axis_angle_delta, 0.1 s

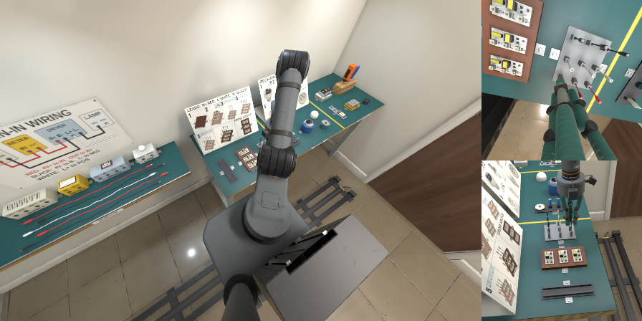R 404 -333 89, -1 0 -100, 86 -50 -1, 20. Camera -2 132 892, 45 -28 -85, -54 -84 0

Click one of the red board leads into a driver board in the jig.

position: 0.0 0.0 0.0; rotation: -0.88 -0.46 -0.10 0.1; gripper: 0.0
